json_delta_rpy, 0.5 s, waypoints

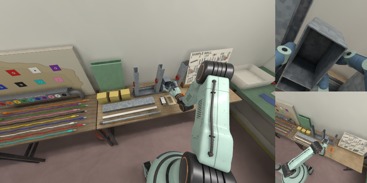R 587 -202 131, 99 10 -8, 10 -100 0, 52, tips 0 -48 146, 20 17 144, -21 17 144. Base. Head -12 50. Camera 45 194 759, 63 -13 -77, -21 -98 0

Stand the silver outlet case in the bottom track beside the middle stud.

{"arm": {"position": {"x": 18.8, "y": 0.6, "z": -2.7}, "rotation": {"roll": -0.2, "pitch": 0.1, "yaw": -0.3}, "grip": 0.25, "thumb": {"thumb_x": 0.0, "thumb_y": 37.1, "thumb_z": -10.5}, "index": {"index_x": 0.9, "index_y": -24.6, "index_z": -5.8}, "middle": {"middle_x": 0.1, "middle_y": -24.0, "middle_z": -5.5}}}
